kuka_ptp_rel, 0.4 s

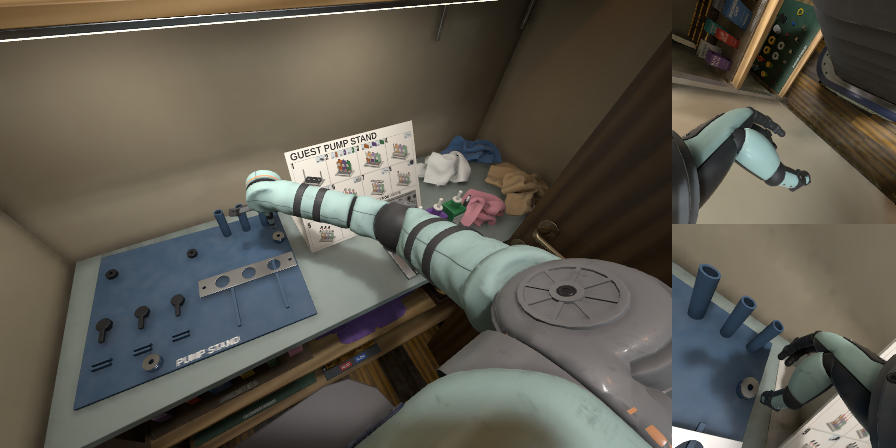R joints 54 27 -48 67 47 -89 95, 614 -172 931, 0 -1 -100, 92 -39 0, 48, tips 12 9 104, 20 69 105, 5 70 105. L joints -38 8 -3 86 10 -45 1, 25 326 611, -48 23 -85, -86 5 50, 39, tips 13 -4 104, 12 -75 105, 6 -36 62. Torso joints 353. Base. Head -31 46. Camera 76 -42 1483, 57 -36 -74, -52 -85 2

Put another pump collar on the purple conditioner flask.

R: PTP_REL {A1 -0.79, A2 -1.31, A3 -1.01, A4 -3.38, A5 -2.47, A6 4.32, A7 -1.14}
R: GRIP(48.1)
L: GRIP(39.2)
